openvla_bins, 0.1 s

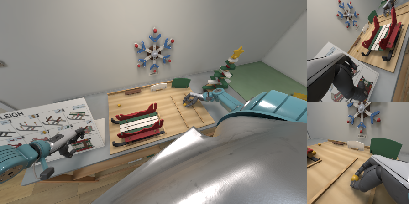R 244 16 772, -59 70 41, -45 -70 55, 8, tips 15 31 124, 15 64 125, 7 44 68. L -337 194 465, 1 61 79, -18 78 -60, 27, tips 16 -18 107, 16 -76 108, 6 -43 74. Base. Head -35 52. Camera 652, 0 -62 -79

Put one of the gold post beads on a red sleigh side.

128 127 127 133 136 121 0 128 128 128 128 128 128 128 128 128 128 128 128 128 128 128 71 128 128 128 128 128 128 128 128 128 128 128 128 128 128
